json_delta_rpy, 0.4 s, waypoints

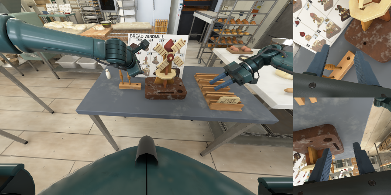R 500 -344 136, -1 70 -72, -100 0 1, 40. L 564 36 198, 73 -27 -63, -68 -36 -63, 46. Base. Head 0 46. Camera 110 0 448, 69 0 -72, 0 -100 0

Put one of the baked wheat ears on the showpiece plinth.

{"right": {"position": {"x": 0.0, "y": 0.1, "z": 0.4}}, "left": {"position": {"x": 15.3, "y": 63.1, "z": -26.8}, "rotation": {"roll": -18.1, "pitch": 10.2, "yaw": 16.1}}, "base": {"forward": 0.1, "left": -0.1, "turn_left": 0.0}, "head": {"pan": -0.1, "tilt": -0.1}}
